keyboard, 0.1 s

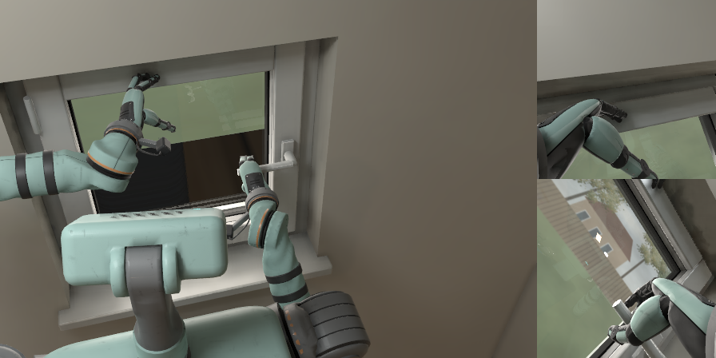R -38 931 991, -8 61 79, -19 -79 59, 18, tips 13 18 104, 13 59 106, 5 37 62. L -190 710 939, 47 50 73, 35 65 -68, 81, tips 13 11 103, 18 -87 105, 3 -89 105. Camera 2192, 1 69 72, 100 -1 0

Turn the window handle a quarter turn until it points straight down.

R> f1 w2 x6 thumb 0 1 0 L> middle 1 0 -1
